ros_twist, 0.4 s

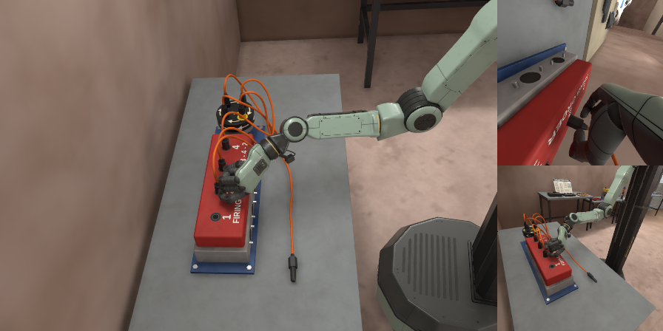R 792 309 972, 91 5 -40, -8 100 -5, 15, tips 21 33 127, 23 80 130, 8 53 77, -13 51 69. Camera 407 1102 1969, 23 -64 -73, -96 -25 -9

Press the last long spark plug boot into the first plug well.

twist: {linear: {x: -0.126, y: 0.004, z: 0.051}, angular: {x: 0.29, y: 0.36, z: -0.30}}
gripper: {position: 0.021}
thumb: {thumb_x: 0.000, thumb_y: -0.003, thumb_z: 0.003}
index: {index_x: -0.003, index_y: 0.000, index_z: 0.000}
middle: {middle_x: 0.000, middle_y: 0.000, middle_z: 0.019}
ring: {ring_x: 0.000, ring_y: -0.001, ring_z: 0.013}
